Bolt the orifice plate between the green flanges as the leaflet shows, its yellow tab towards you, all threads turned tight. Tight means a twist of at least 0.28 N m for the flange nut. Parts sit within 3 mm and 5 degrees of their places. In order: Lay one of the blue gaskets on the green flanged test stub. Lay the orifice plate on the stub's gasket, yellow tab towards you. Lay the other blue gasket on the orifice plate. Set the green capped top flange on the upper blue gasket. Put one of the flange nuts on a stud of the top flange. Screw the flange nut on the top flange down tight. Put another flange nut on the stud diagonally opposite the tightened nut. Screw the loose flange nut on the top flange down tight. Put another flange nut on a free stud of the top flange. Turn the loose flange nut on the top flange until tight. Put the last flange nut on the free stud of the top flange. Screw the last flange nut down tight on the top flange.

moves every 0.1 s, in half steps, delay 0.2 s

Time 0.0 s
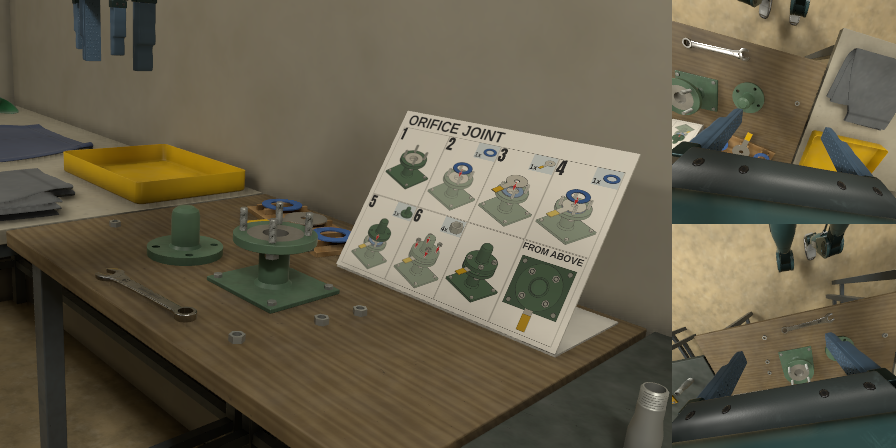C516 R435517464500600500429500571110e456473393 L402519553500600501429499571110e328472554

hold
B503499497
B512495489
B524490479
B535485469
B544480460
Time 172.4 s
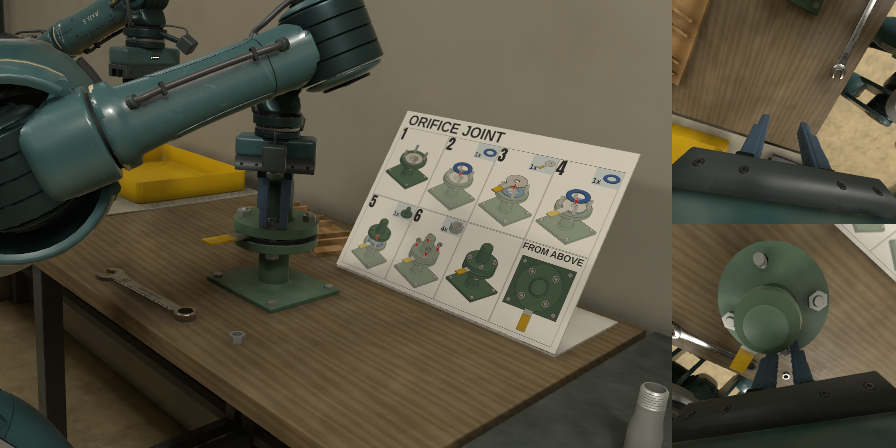C516 R480573499499600500599501488018e498502427 L422549551500600500439500421040e362528581

R502498502500532498500
R502498500502518498500
hold
R502498500500500498500
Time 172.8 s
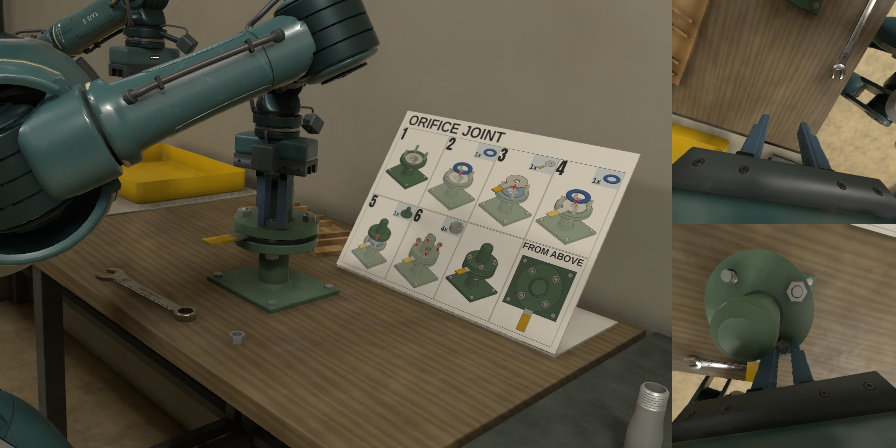C516 R480573499499600499592501461018e497501427 L422549551500600500439500421040e362528581

hold
R502498500500494498510
R502498500500460498509
R502500500498426498500
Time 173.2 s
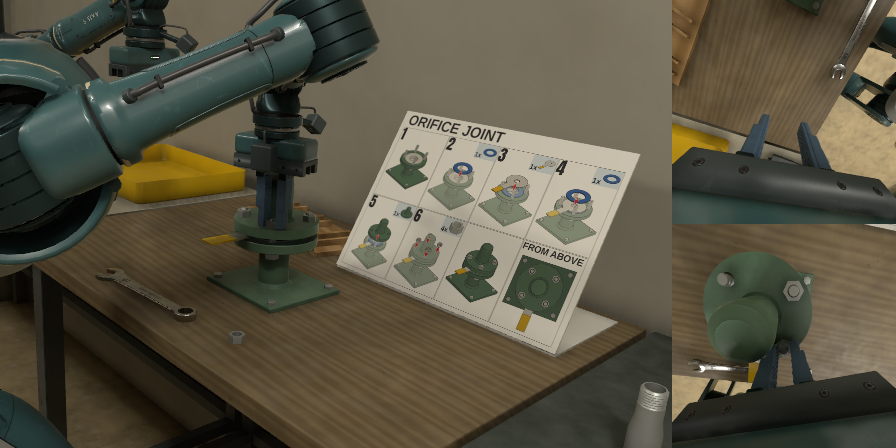C516 R480573499499600500592500461022e497501427 L422549551500600500439500421040e362528581

R500502500498412500500e508516500
R500502500498410502500
R502500500498410500500
R502500500500414500481
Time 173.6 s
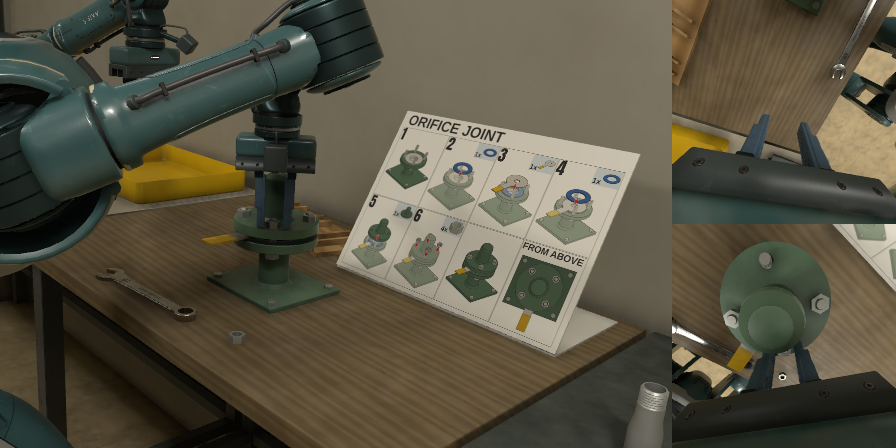C516 R481573499500600500598500522027e499505427 L422549551500600500439500421040e362528581

R500500500500446502500
hold
hold
R500500500500508500500
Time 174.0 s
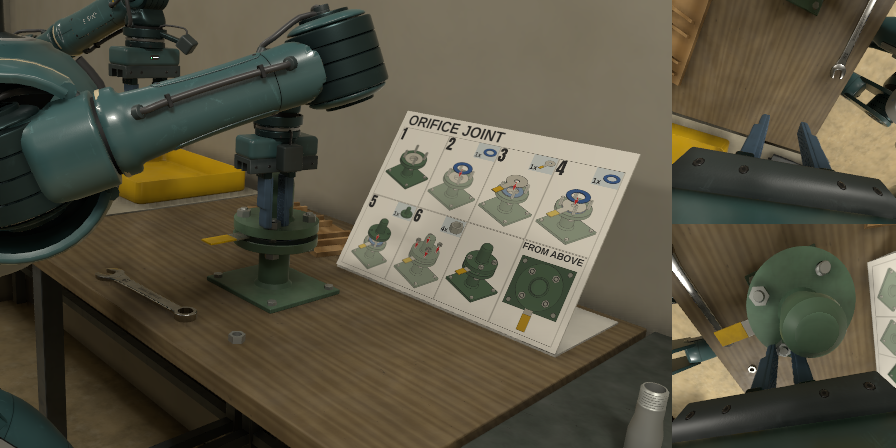C516 R481573499500600500580500559018e500508427 L422549551500600500439500421040e362528581

R500500498500542498500
R500500498500578498500e490478500
R500500500500588498500
R500500500502582498500
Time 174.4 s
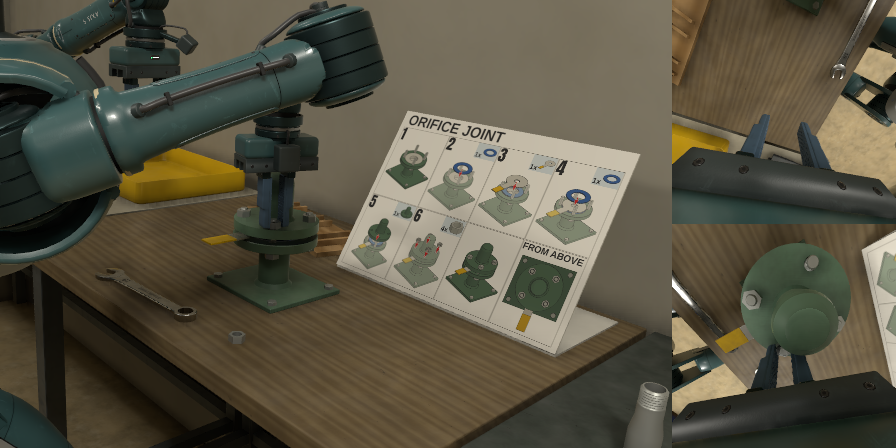C516 R481573499500600500595500532018e499506427 L422549551500600500439500421040e362528581

R500500500502572498500
R500500500500562498500
R500500500500552498500
R500500500500542498500
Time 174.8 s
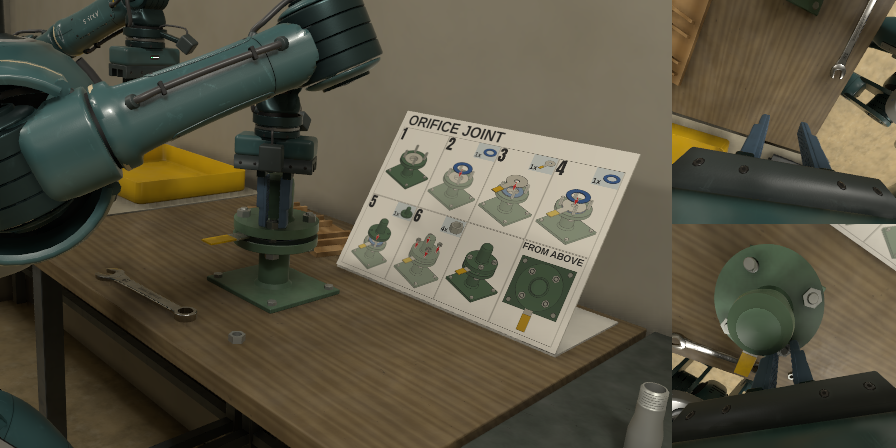C516 R480573499500600500598500479018e497502427 L422549551500600500439500421040e362528581

R500500500500528500500
hold
hold
R500500500500506498510
